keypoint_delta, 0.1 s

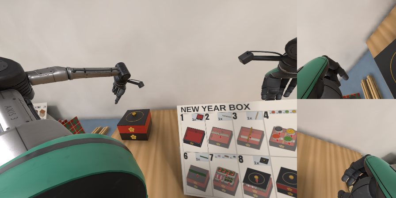R 401 211 329, 5 100 6, 62 -8 78, 18, tips 15 30 124, 20 63 125, 3 63 126, -13 63 122, -28 66 110. L -229 215 557, -57 82 -4, 5 -2 -100, 22, tips 15 -21 124, 15 -73 125, 6 -44 74, -10 -40 66, -21 -39 59. Base. Head 57 17. Camera 448, -7 39 92, 99 16 0

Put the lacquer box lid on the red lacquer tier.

done
